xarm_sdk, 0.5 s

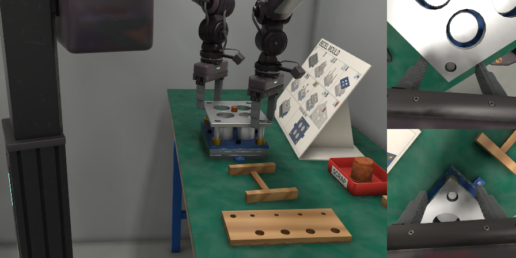R 462 -53 105, -1 -1 -100, -90 -45 2, 75. L 402 138 104, -1 1 -100, -90 -45 0, 75. Base. Camera -192 -938 488, 42 83 -36, 90 -44 4
right.set_servo_cartesian([462.5, -53.4, 105.4, 179.0, -0.4, -63.6])
right.set_gripper_position(581)
left.set_servo_cartesian([402.1, 137.8, 104.2, 179.8, 0.6, -63.6])
left.set_gripper_position(581)
base.move(0.0, 0.0, 0.0)

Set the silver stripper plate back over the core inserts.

right.set_servo_cartesian([458.6, -38.7, 104.6, 179.4, 2.3, -63.1])
right.set_gripper_position(532)
left.set_servo_cartesian([406.7, 124.8, 105.0, 180.1, -2.2, -63.9])
left.set_gripper_position(532)
base.move(-0.1, -0.1, 0.0)
